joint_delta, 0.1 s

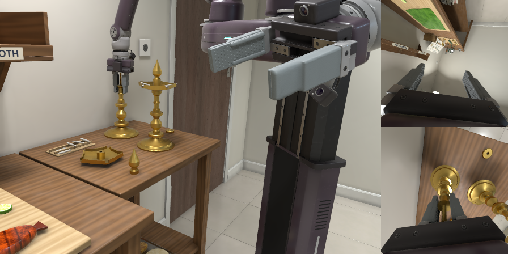R joints 53 67 -2 91 1 23 -118, 332 -546 190, 1 -1 -100, -90 44 -2, 28. L joints 84 25 44 121 -73 -75 -3, 294 427 376, 94 13 -31, -18 98 -12, 94. Torso joints 928. Base. Camera 447 713 403, -31 -91 -28, -95 30 5

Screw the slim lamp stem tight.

R501498506495500506764497 L501500500500499500500500 B500500500
